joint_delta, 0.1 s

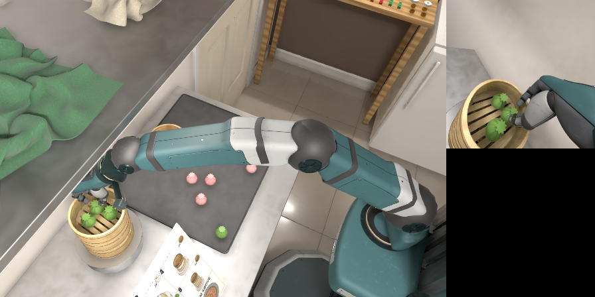R joints -25 50 61 30 0, 734 331 221, 3 1 -100, 91 42 4, 11, tips 15 28 125, 15 66 126, 7 42 72. Torso joints 691. Base. Camera 300 545 1016, 24 -54 -81, -87 -49 7

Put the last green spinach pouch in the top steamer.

R504461516523501500t500500500i500500500m500501502 B500500500
